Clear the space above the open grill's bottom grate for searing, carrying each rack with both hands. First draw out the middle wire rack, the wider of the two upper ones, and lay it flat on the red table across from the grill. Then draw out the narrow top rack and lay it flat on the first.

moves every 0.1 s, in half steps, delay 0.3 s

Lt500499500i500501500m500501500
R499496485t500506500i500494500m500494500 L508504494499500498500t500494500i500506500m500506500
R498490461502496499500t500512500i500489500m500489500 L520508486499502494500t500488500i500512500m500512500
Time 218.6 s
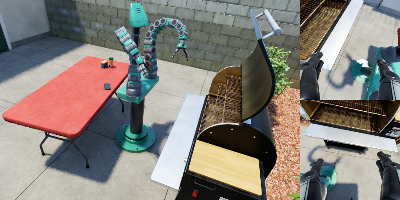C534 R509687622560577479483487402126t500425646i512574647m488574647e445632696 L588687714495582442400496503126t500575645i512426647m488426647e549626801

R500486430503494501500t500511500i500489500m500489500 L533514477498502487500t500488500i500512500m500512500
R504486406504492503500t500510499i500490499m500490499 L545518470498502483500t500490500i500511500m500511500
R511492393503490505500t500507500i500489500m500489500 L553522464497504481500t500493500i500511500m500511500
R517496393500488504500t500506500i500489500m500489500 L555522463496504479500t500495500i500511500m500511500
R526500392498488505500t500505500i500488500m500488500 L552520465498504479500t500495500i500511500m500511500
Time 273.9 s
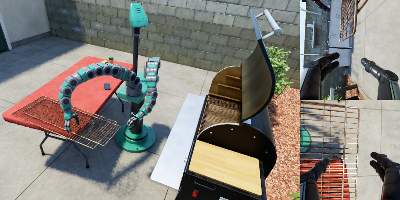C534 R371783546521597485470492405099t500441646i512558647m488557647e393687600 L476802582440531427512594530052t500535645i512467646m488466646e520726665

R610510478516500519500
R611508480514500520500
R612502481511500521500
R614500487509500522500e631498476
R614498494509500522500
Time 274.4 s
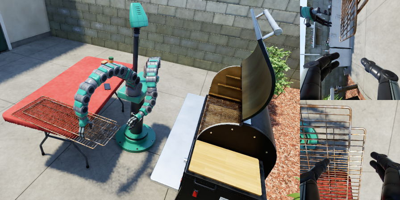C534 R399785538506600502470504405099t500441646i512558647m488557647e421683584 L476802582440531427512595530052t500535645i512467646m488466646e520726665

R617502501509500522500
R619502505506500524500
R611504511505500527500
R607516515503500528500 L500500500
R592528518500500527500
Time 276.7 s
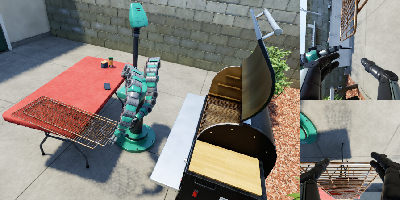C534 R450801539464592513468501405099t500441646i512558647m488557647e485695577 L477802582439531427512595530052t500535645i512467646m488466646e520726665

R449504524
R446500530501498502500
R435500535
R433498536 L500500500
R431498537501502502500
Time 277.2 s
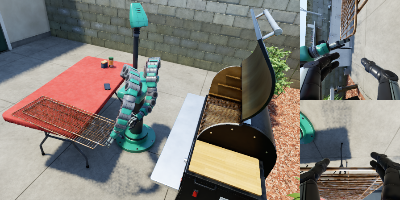C534 R441809543464592512468500405100t500441646i512558647m488558647e480699577 L477802582440531427512595530052t500535645i512467646m488466646e520726665

R428498539t500499499
R423496539
R419496544499502503500m500496501
R419496544 L498500501
R419496544502502504500t500497500m500495501
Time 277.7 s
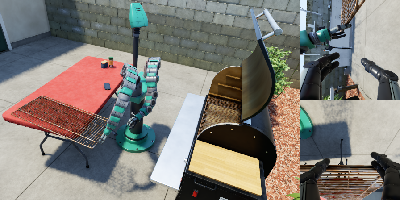C534 R426810552463592512469500405100t500442646i512558647m488561646e472697578 L477802582440531427512595530052t500535645i512467646m488466646e521726665

R421496543t500497500m500494501
R419496544
R421496543t500496500
R426494540m500494501
R439488535
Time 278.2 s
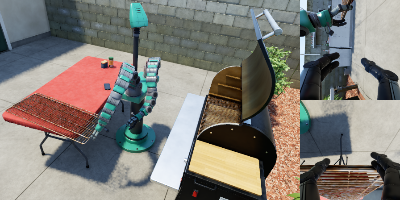C534 R407810562462591513469500405100t500442645i512558647m488561646e459695581 L477802582439531427512595530052t500535645i512467646m488466646e520726665

R476456519t500498499m500494500e497470520
R513422500m500495500e535446520
R537406485e552434518 L500500500
R548410480t500501500m500503500
R546428481m500504500 L498500501
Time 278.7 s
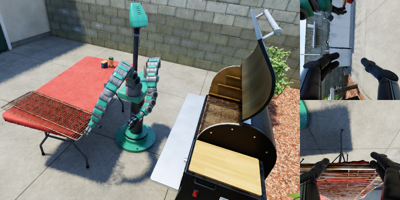C534 R393807569462591513468500405100t500440646i512558647m488557647e448692586 L477802582439531427512595530052t500535645i512467646m488466646e520726665

R537448485t500502501
R521472489
hold
L500500500
R500500500
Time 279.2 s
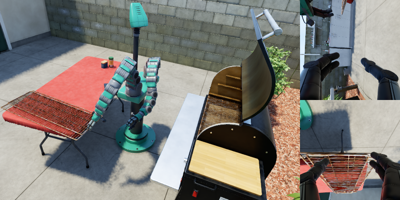C534 R403786565461591513469500405100t500440645i512558647m488557647e460678590 L476802582439531427512595530052t500535645i512467646m488466646e520726665

hold
hold
hold
hold
hold
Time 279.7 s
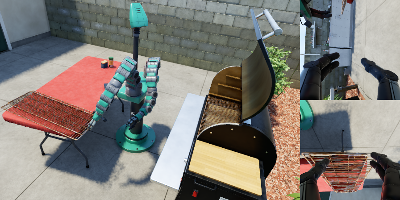C534 R404785565461591513468500405100t500441646i512558647m488557647e460677590 L476802582439531427512595530052t500535645i512467646m488466646e520726665

hold
hold
hold
hold
hold
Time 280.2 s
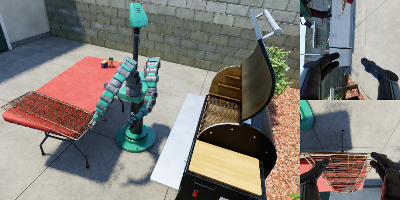C534 R404785565461591513468500405100t500441646i512558647m488557647e460677590 L476802582439531427512595530052t500535645i512467646m488466646e520726665

done
